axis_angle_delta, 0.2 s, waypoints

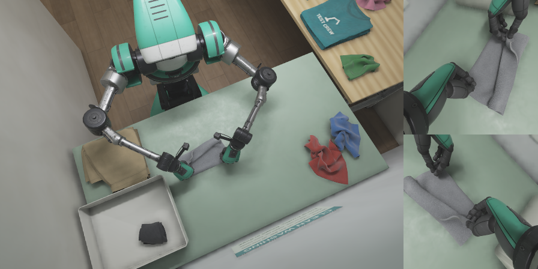R 576 -71 41, -40 5 -91, 81 49 -33, 2, tips 16 43 122, 20 60 125, 4 60 125, -13 55 121, -28 56 109. L 570 118 41, -40 -8 -91, -84 43 33, 0, tips 15 -49 122, 22 -56 127, 4 -51 125, -13 -51 122, -28 -52 109. Base. Camera 791 -33 1206, -28 6 -96, 29 96 -2

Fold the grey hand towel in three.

right position: 0.3 -0.1 -0.4; rotation: -0.38 0.73 -0.57 0.9; gripper: 0.0; thumb: 0.3 2.7 -1.4; index: -0.1 -1.9 -0.8; middle: 0.1 -0.9 -0.4; ring: 0.0 -0.1 0.0; little: 0.0 0.0 0.0
left position: 0.3 0.0 -0.4; rotation: 0.06 0.68 0.73 1.0; thumb: 0.1 0.2 0.1; index: -0.1 0.4 -0.2; middle: 0.0 0.1 -0.1; ring: 0.0 0.0 0.0; little: 0.0 0.0 0.0
base: 0.0 0.0 0.0
